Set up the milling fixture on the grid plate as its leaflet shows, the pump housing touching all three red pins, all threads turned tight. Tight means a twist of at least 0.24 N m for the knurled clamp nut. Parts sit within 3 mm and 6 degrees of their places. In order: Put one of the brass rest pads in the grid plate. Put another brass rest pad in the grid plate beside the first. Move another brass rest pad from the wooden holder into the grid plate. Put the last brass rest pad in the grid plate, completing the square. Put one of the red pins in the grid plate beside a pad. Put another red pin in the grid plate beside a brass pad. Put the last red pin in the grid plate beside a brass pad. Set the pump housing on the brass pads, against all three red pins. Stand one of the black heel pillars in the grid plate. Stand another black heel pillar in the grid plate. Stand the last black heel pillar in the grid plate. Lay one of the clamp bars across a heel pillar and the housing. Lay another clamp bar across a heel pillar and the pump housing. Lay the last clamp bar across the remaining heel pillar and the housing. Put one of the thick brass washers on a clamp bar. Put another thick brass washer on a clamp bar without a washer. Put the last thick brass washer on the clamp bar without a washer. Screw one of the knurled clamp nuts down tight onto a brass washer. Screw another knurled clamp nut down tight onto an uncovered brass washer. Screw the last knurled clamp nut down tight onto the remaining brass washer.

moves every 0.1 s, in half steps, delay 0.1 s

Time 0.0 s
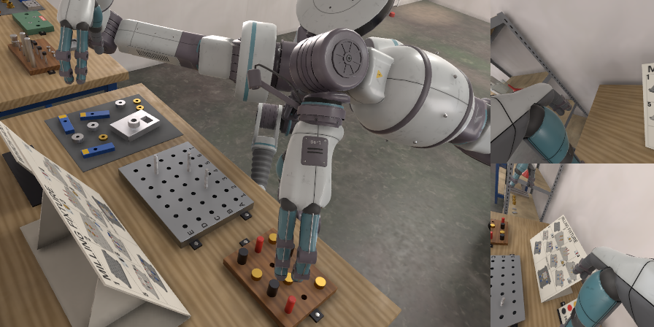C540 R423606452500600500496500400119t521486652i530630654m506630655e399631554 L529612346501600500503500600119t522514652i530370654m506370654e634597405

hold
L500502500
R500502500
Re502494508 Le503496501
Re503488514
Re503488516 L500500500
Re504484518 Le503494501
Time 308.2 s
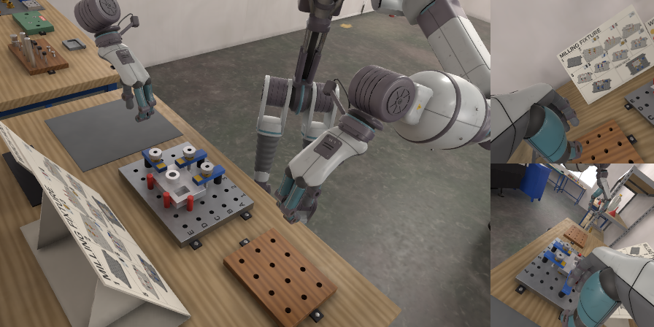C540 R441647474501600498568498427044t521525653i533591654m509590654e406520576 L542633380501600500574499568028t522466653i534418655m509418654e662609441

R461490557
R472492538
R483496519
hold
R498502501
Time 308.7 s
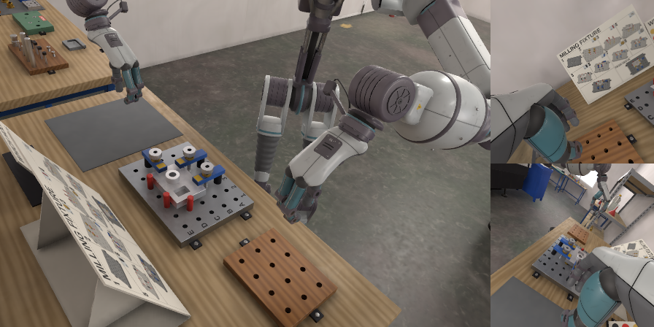C540 R432645487500600499569499427044t521525653i533591654m509590654e412519591 L542633380501600500574499568028t522466653i534418655m509418654e662609441

hold
R500500500
hold
hold
hold
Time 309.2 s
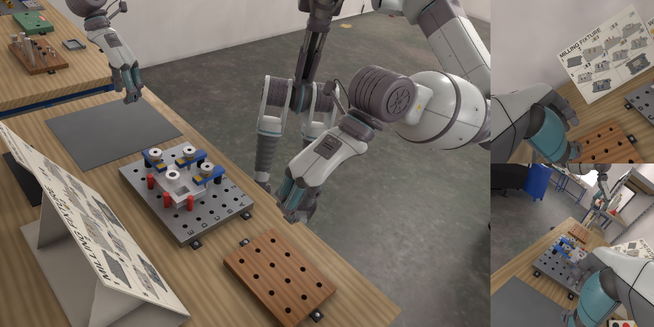C540 R432645487500600499569499427044t521525653i533591654m509590654e412518590 L542633380501600500574499568028t522466653i534418655m509418654e662609441

hold
hold
hold
hold
hold
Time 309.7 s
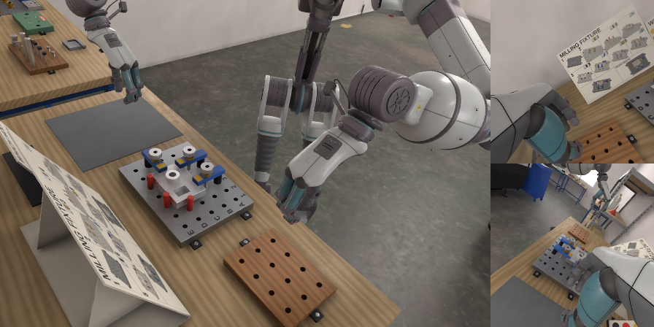C540 R432645487500600499569499427044t521525653i533591654m509590654e412518590 L542633380501600500574499568028t522466653i534418655m509418654e662609441

hold
hold
hold
hold
hold
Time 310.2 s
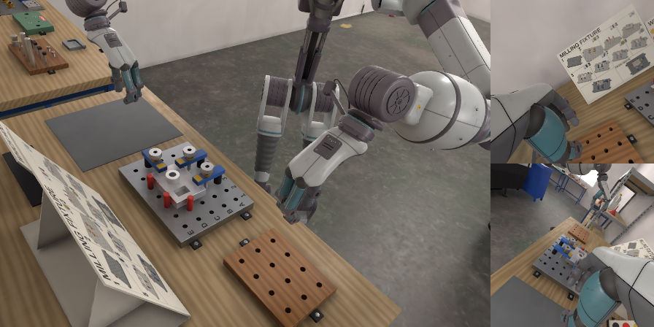C540 R432645487500600499569499427044t521525653i533591654m509590654e412518590 L542633380501600500574499568028t522466653i534418655m509418654e662609441

done
